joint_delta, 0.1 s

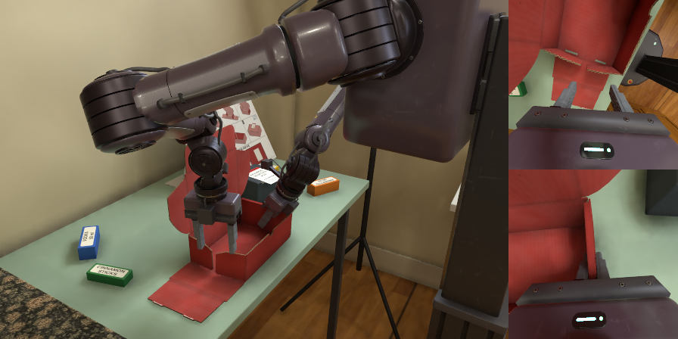R joints 64 38 -121 100 -16 -48 122, 438 -132 25, 50 5 -86, 10 -99 0, 10. L joints 67 40 -98 104 -69 -19 79, 383 131 104, -3 -6 -100, -94 -33 5, 63. Torso joints 849. Base. Camera -167 759 632, 54 -75 -39, -81 -59 1

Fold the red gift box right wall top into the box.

R495493490490526494492497 L490532511509495493568493 B500500500
